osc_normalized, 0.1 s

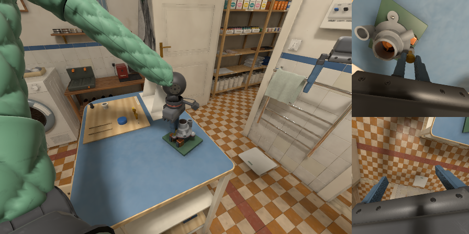R 598 -190 1215, 0 0 -100, 24 97 0, 110. L 564 251 966, 0 0 -100, -100 6 0, 20. Base. Head 26 36. Camera 140 37 1372, 73 36 -59, 44 -90 0

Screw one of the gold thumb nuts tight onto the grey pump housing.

[0.002, 0.008, 0.000, 0.000, 0.000, 0.000, -1.00, 0.002, 0.005, -0.003, -0.002, -0.003, -0.256, 0.79, 0.000, 0.000, 0.000, 0.000, 0.000]
